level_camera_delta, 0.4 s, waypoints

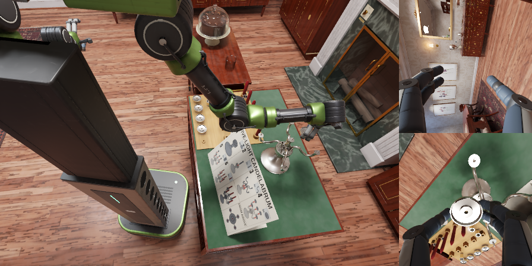R 510 772 498, -1 100 1, -53 0 -85, 49, tips 0 -33 145, 12 32 147, -12 34 146. L -559 585 926, -12 18 98, 2 98 -18, 80, tips 0 49 146, 12 -48 147, -12 -48 147. Base. Camera 1817, 2 85 53, 100 -2 0

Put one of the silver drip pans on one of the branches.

R539513453500518502485t500519495i500485497m500484497 L500500500500500500501t500500500i500500500m500500500 B500500500
